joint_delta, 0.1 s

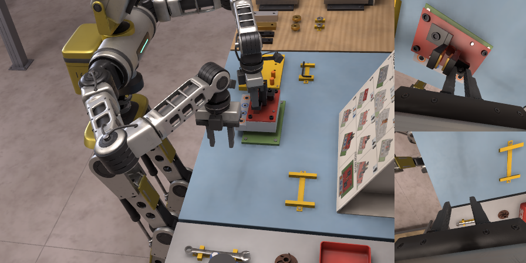R joints 96 64 -79 112 -81 104 -41, 395 -280 1079, 0 0 -100, 100 0 0, 40. L joints 96 14 -94 89 -85 87 -88, 438 1 1001, 1 1 -100, 29 -96 0, 18. Torso joints 441. Base. Camera 670 -1291 2017, -24 72 -65, 97 22 -12

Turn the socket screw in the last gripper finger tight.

L504493495490506498792509 B500500500
